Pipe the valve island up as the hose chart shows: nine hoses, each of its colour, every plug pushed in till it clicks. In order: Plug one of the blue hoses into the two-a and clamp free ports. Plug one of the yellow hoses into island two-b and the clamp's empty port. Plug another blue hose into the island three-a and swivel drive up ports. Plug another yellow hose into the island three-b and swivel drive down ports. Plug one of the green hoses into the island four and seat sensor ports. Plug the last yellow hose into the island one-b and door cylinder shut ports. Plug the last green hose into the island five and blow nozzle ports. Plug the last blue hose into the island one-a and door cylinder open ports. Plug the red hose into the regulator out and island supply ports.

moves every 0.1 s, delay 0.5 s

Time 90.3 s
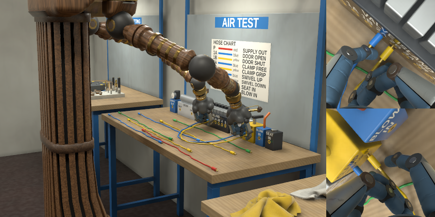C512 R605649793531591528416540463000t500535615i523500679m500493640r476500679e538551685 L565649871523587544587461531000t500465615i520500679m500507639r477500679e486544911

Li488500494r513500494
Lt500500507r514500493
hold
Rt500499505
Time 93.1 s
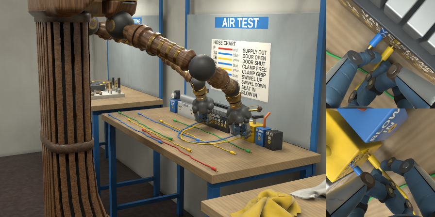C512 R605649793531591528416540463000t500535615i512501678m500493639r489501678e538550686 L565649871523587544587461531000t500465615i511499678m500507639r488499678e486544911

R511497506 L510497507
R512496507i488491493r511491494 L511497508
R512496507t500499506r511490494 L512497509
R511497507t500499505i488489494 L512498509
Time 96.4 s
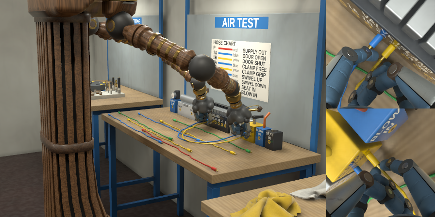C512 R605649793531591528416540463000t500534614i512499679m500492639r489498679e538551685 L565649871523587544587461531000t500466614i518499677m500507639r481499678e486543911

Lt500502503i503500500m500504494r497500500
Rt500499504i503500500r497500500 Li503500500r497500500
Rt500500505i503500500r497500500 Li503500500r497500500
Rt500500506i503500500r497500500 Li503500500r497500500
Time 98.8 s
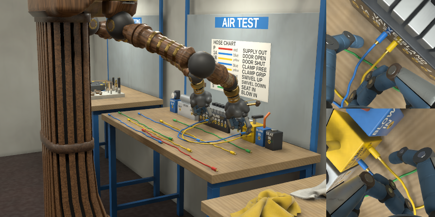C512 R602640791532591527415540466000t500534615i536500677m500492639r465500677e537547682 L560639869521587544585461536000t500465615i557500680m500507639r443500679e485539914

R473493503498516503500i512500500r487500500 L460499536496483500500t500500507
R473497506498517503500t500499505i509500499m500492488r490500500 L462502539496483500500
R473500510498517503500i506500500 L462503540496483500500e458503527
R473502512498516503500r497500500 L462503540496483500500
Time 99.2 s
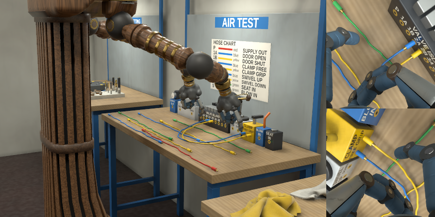C512 R592634790534592519409537483000t500535615i550500679m500492639r451500678e535547680 L541632877512590542574464556000t500466615i565500679m500508639r436500679e476538926

R473503513498516503500t500500506 L463502539497483499500
R473504514499517503500 L463502539497483499500
R473504513499517503500t500500507 L462502539496484499500
R473504512499516503500 L462502539497484498500
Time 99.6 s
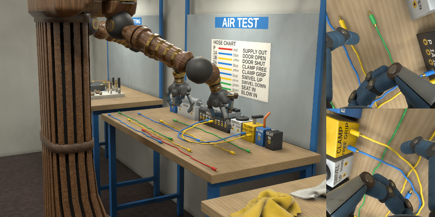C512 R581631791533594509406533506000t500534615i563500679m500492639r437500679e535552683 L525632893503592538557467575000t500465615i565500679m500508639r436500679e458540941

R473504513499516503500 L463502539498483497500
R474504512499516503500 L463502539497483497500
R476505511499516503500e505510526 L463502539497484497500e448498507
R478507510499516503500e510500523 L463502539498484497500
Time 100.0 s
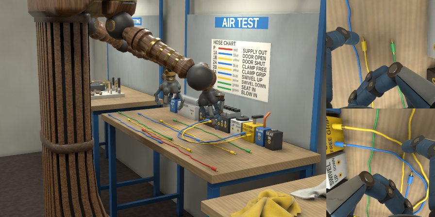C512 R569633796530595499409529529000t500535615i565500679m500492639r436500679e537561692 L508633911496594533535471589000t500465615i565500679m500508638r436500679e437542952

R482508508500516503500e510496520 L463502538498484498500
R485510506500516503500e508497516 L464503536498484497500m500507490
R487512505501516503500e506498514 L466505535498483497500
R488512505501516503500e505499512 L470510530498483497500
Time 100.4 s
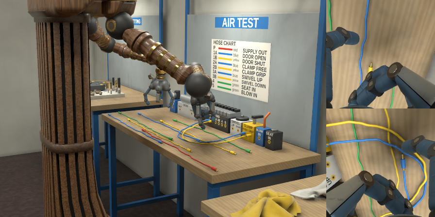C512 R558635802525597492418525551000t500535614i565500679m500492638r436500679e536570702 L492634928493596526510475596000t500465615i565500679m500508638r436500679e411543958

R490512504501515503500e499506510 L475514525499484497500
R491511504501513503500e495511507 L481517519500485497500
R492509502501511503500e499505506 L485517514500487497500
R494506501501508502500e504497504 L490512509500491497500
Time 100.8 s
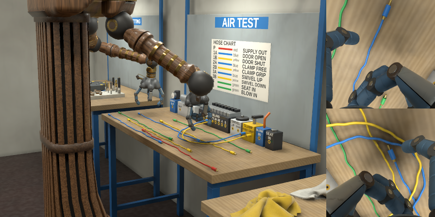C512 R550639806518597486432522570000t500535615i565500679m500492638r436500679e540570710 L477636945491597521485478596000t500465615i565500679m500508638r436500679e388542959

R497503500501505501500e505494503 L494507504500494498500
R498501499 L497503501
R499500499
hold
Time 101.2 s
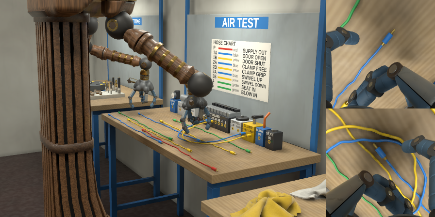C512 R546644808511598484448519583000t500535614i565500679m500492637r436500679e540572714 L467643956491598516461482590000t500465614i565500679m500508638r436500679e373546955

hold
hold
hold
R500499498
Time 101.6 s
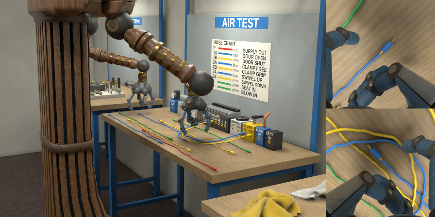C512 R544646808508598484453518587000t500535615i565500679m500492638r436500679e541571715 L465646958492599515454483587000t500465615i565500679m500508638r436500679e369550953

R501500497 L501498498
hold
hold
R499499499
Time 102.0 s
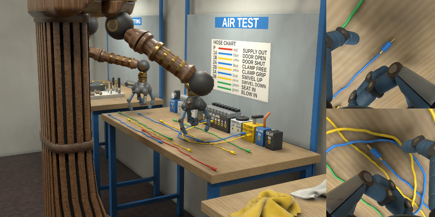C512 R544646808508598485453517587000t500535614i565500679m500492638r436500679e541571715 L465646958492599515454483587000t500465614i565500679m500508637r436500679e369549953

hold
R495500496499501501500
R486501491498501503500
R479503488497500505500e502496498
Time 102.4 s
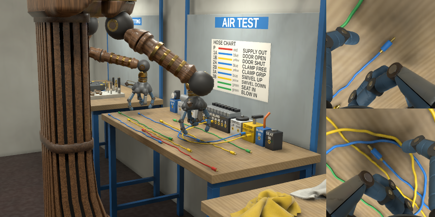C512 R545646808508598485453517586000t500535614i565500679m500492638r436500679e541571715 L465646958492599515454483587000t500465615i565500679m500508638r436500679e370549953

R475506485497501507500e507488499
R479509487497501506500e504493499
R489512493e499502501
R496513498499500502500
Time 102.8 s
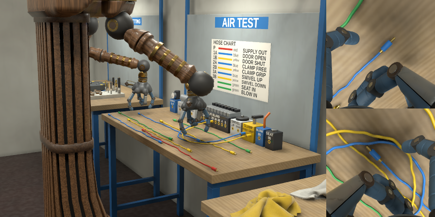C512 R543646807507598484453518587000t500535615i565500679m500492638r436500679e541571715 L465646958492599515454483587000t500465614i565500679m500508638r436500679e370549953

R500511499
R502507499
R504503500
R508501498
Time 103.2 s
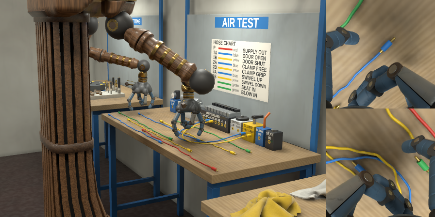C512 R533650802499598479453518586000t500535614i565500679m500492638r436500679e542569713 L465646958492599515454483587000t500465614i565500679m500508638r436500679e370549953

R512500493
R512496489
R509489488
R507485496501500498500
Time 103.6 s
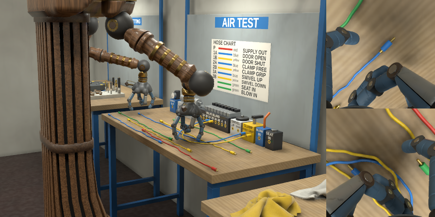C512 R534654802498598479452518586000t500535615i565500679m500492638r436500679e541570714 L465646958492599515454483587000t500465615i565500679m500508638r436500679e370549953

R508486510503500495500
R509491520504500493500 L499499499
R509497521504500493500
R506501515503500495500
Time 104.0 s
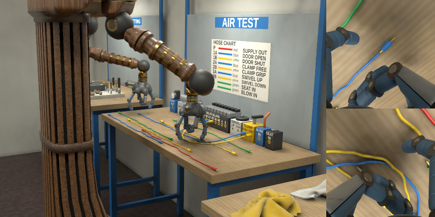C512 R538653799498598479452517586000t500535614i565500679m500492637r436500679e541569712 L465646958492599515454483587000t500465614i565500679m500508638r436500679e370549953

R503501506
hold
R499499498
hold
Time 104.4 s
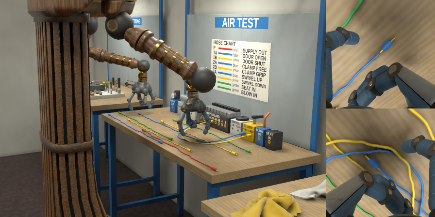C512 R543648805505598483454517587000t500535615i565500679m500492638r436500679e543567712 L465646958492599515454483587000t500465615i565500679m500508638r436500679e370549953

hold
R498502498500501500500t500499503m500499498 L500504500t500501503m500501498
R496505497500502500500 L500509500500501500500m500501498
R495506496500502500500t500499501 L500510500m500501498
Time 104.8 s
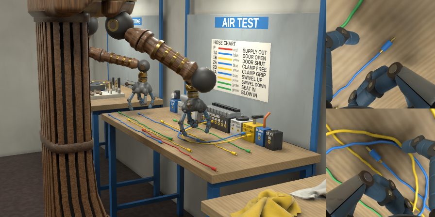C512 R544648808508598485454517587000t500535614i565500679m500492638r436500679e543567715 L465646958492599515454483587000t500465614i565500679m500508637r436500679e370549953

R496505496500502500500t500500501m500499498 L500509500501501500500t500501502
Rt500500501 L500505499t500500501m500501498
Rt500500501 Lt500500501
R499500499t500500502m500499498 L499499499
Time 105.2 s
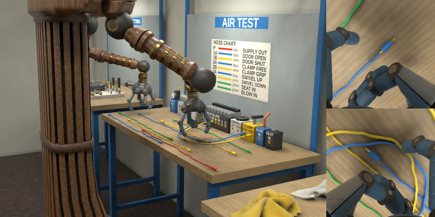C512 R544649807508598485455517588000t500535614i565500679m500492639r436500679e543567715 L465647958492599515454483587000t500465614i565500679m500507639r436500679e370550953

Lt500501503m500501498
hold
hold
Rt500500501 Lt500500501i499500500m500501499r501500500
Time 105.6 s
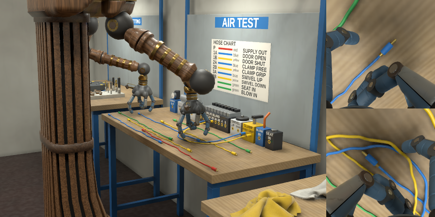C512 R542651807508598484457517589000t500535614i565500679m500493639r436500679e542569714 L465651959492598516456482588000t500465614i565500679m500507639r436500679e371552953

Lm500501498
Lt500500501r502500499
Rt500499503m500499498 Li498500500r502500500
Rm500499498 Lt500501503i498500500r502500500
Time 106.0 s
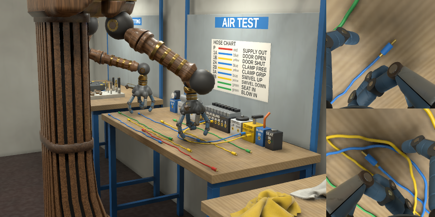C512 R542651807508598484457517589000t500535614i565500679m500493639r436500679e542569714 L465651959492598516456482588000t500465614i565500679m500507639r436500679e370552953

Li498500500m500501499r502500500
Rt500500501 Li498500500r502500500
Lt500500501i498500500m500501498r502500500
Li498500500r502500500
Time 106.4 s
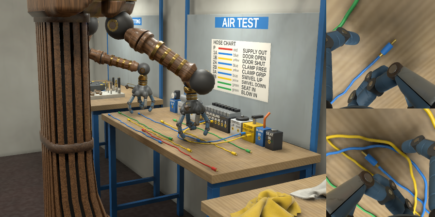C512 R542651807508598484457517589000t500535614i565500679m500493639r436500679e542569714 L465651959492598516456482588000t500465614i564500679m500506640r438500679e370552953

Rt500500501 Lt500500501i498500500r502500500
Rt500499503 Lt500500501i498500500r502500500
Rm500499498 Lt500501503i498500500r502500500
Ri498500500m500499500r501500500 Li498500500r502500500
Rt500500501i499500500m500499498 Li498500500r502500500
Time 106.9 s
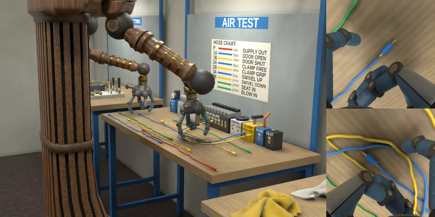C512 R542651807508598484457517589000t500535614i565500679m500493639r436500679e542569714 L465651959492598516456482588000t500465614i562500679m500507639r440500679e370552953

Lt500500501
Rt500500501i498500500r502500500 Li498500500r502500500
Rt500500501r502500500 Lt500500501
Rt500499503r502500500 Li498500500r502500500
Ri498500500r502500500 Lt500501503i498500500r502500500
Ri498500500r502500500 Li498500500m500501499r502500500
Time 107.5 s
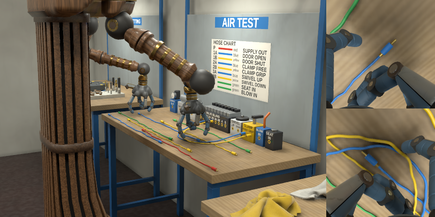C512 R542651807508598484457517589000t500535614i564500679m500494640r436500679e542569714 L465651959492598516456482588000t500465614i559500679m500506640r442500679e370552953

Rt500500501i498500500r502500500 Li498500500r502500500
Ri498500500r502500500 Li498500500r502500500
Rt500500501i498500500r502500500 Lt500501501i498500499m500501498r502500499
Ri498500500r502500500 Li498500500r502500500
Rt500499503i498500500r502500500 Li498500500r502500500
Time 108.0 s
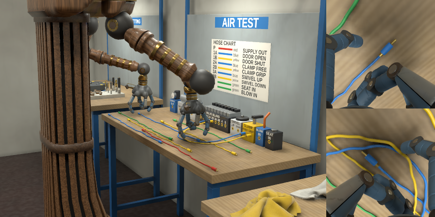C512 R542651807508598484457517589000t500535614i562500679m500494640r438500679e542569714 L465651959492598516456482588000t500465614i557500679m500506640r445500679e370552953

Rt500500508i488500498m500494492r512500498 L500500499t500500505i488500497m500506491r511500497
R500500498 L500503499t500500506r512500497
R500502498i488500497r512500497 L499507500t500500507i489500497r511500497
R500504498t500499507i489500497m500494492r511500497 L499508500i489500496m500506491r511500496
